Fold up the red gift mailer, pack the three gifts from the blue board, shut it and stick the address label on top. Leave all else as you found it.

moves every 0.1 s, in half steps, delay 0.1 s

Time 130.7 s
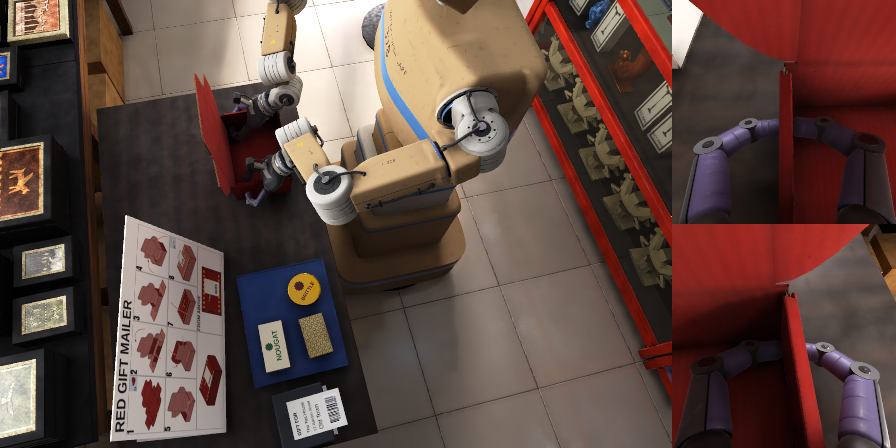C567 R443794448427569497494499600005t500492629i500513630e484723501 L458790395432571482476501597005t500513628i500492627e514714357

L502518496495498504500t500496499i500507498
L502518496t500497500i500505499
L504518497i500505498
L504518497t500498500i500504499
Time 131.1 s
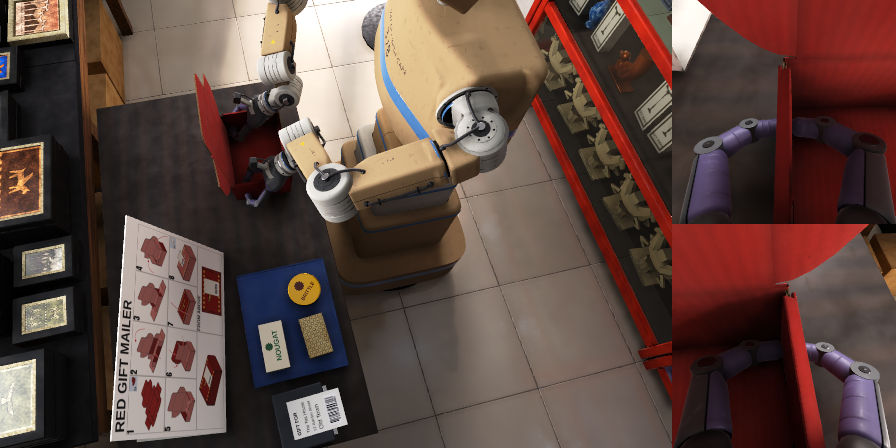C567 R443794448427569497494499600005t500492629i500513630e484723501 L458791394430569479475503597005t500514628i500492628e514716360

hold
hold
Lt500499500i500503499
hold
L501514498i500501500
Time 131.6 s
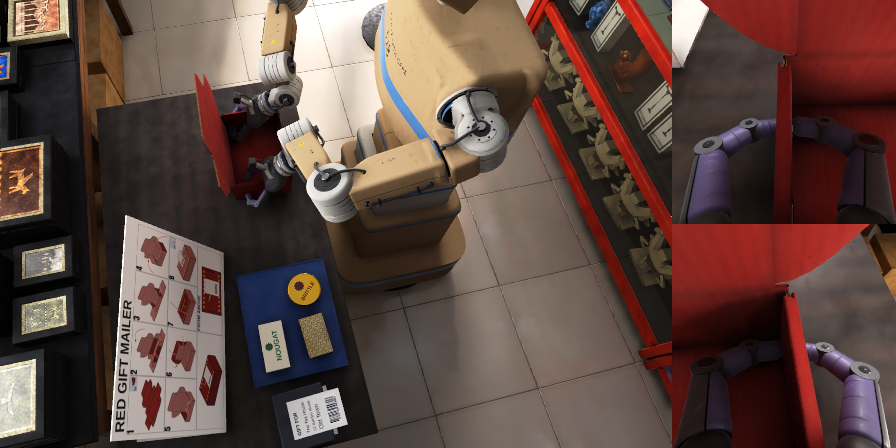C567 R443794448427569497494499600005t500492629i500513630e484723501 L458791394432570480474503597005t500514628i500492628e514716360

L500516500t500501500i500499500
Lt500503500i500497500
L501516503
L499518502
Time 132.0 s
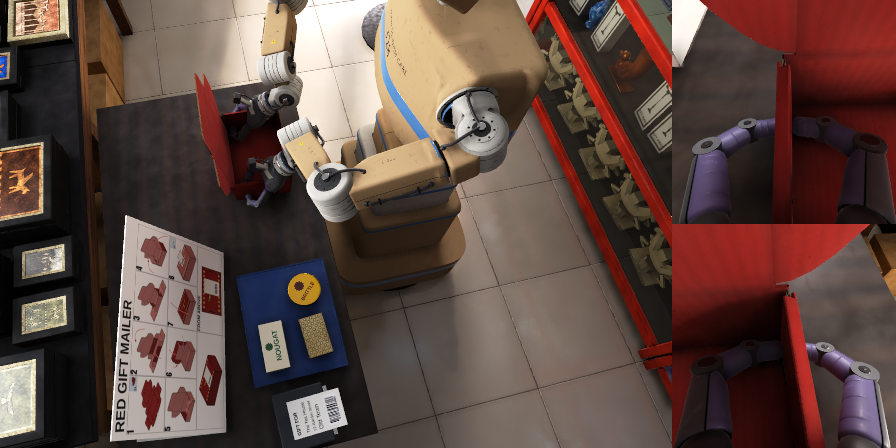C567 R443794448427569497494499600005t500492629i500513630e484723501 L458792395432571480474503597008t500515629i500490629e514716360

L499518502
L499518502
L499520502
L499520502
